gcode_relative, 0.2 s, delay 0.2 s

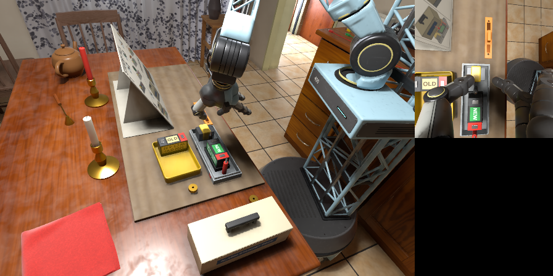R 580 73 138, 4 -40 -92, -96 -27 8, 37, tips 0 -33 175, 30 120 161, 0 28 177, -30 121 160. Camera 680 741 648, -10 -72 -68, -100 7 7

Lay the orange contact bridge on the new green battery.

G91 G1 X6.0 Y-50.1 Z-2.8 A0.7 B0.0 C0.6 S45.0
M100 (ring) 0.0 -1.2 0.6
